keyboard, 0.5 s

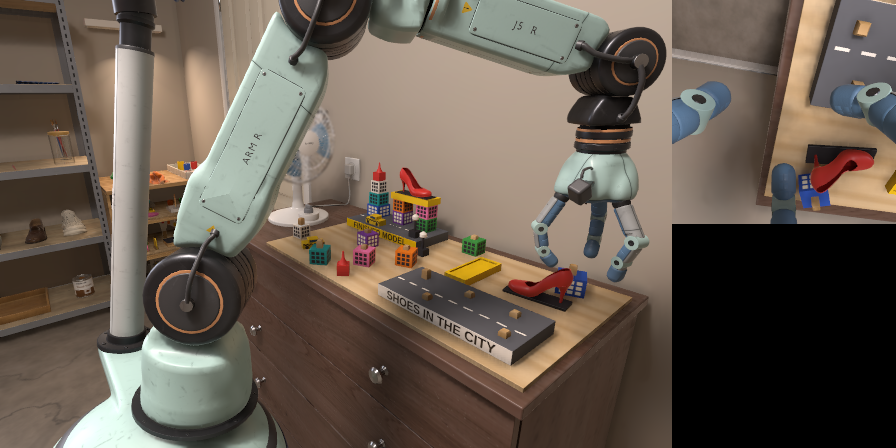R 343 215 507, 5 100 2, -30 0 95, 68, tips 0 -45 147, 35 20 146, -35 20 146. Base. Camera 1275, 0 30 95, 100 1 0

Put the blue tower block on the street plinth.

> d55 f40 w99 i1 e7 l1 z6 thumb 0 -3 1 index 5 4 1 middle -5 4 1
